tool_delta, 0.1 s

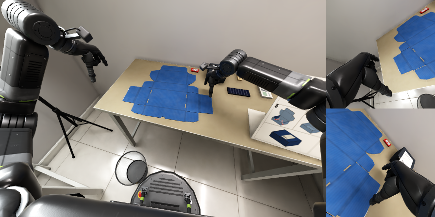R 254 438 470, -1 99 -14, 5 14 99, 72, tips 15 -12 123, 15 106 124, 6 43 75, -10 40 67, -21 38 62. L -278 276 416, 0 100 0, -12 0 -99, 72, tips 15 12 123, 15 -105 124, 6 -44 74, -10 -40 66, -21 -39 60. Base. Head 7 47. Camera 1304, -1 80 60, 100 1 0

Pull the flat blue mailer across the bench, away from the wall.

R500500501500500500496t500503501i500496502m500500500r500500499l500501497 L502496503500500500496t500497501i500502501m500500500r500500500l500500500 B500500500
